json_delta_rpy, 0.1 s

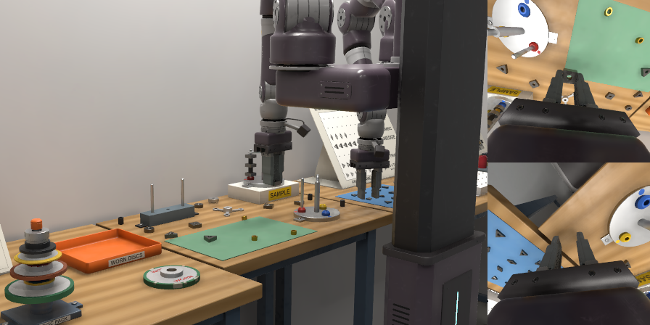R 199 -266 54, 0 0 -100, 49 87 0, 31. L 322 -15 112, 0 0 -100, -3 100 0, 25. Base. Camera -790 1201 446, 70 -70 -17, -71 -71 0

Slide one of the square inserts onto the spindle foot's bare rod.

{"left": {"position": {"x": -2.3, "y": -20.0, "z": 10.3}, "rotation": {"roll": 0.1, "pitch": -0.1, "yaw": -0.4}, "grip": 0.00}}
